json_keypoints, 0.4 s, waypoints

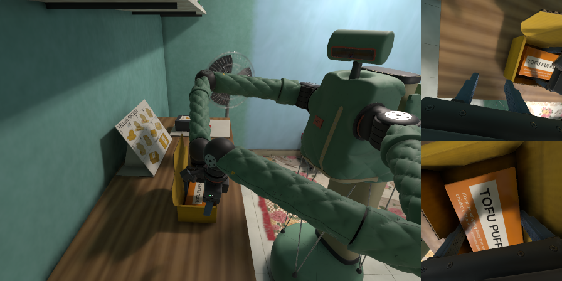R 748 29 47, 3 -2 -100, 94 -35 4, 98. L 772 238 170, 10 -22 -97, -34 -92 17, 50. Base. Camera 939 815 689, -26 -86 -44, -96 29 0
{"right": {"points": [743.9, 30.8, 166.5, 692.4, 49.2, 44.5, 803.1, 8.0, 48.8]}, "left": {"points": [760.0, 264.5, 286.7, 759.8, 205.7, 176.3, 783.9, 270.7, 164.1]}, "base": [0.0, 0.0, 0.000]}

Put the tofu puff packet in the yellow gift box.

{"right": {"points": [742.9, 31.1, 141.1, 686.1, 51.6, 18.8, 807.8, 6.4, 23.7]}, "left": {"points": [759.3, 264.3, 287.1, 759.1, 206.2, 176.4, 783.6, 271.1, 164.7]}}
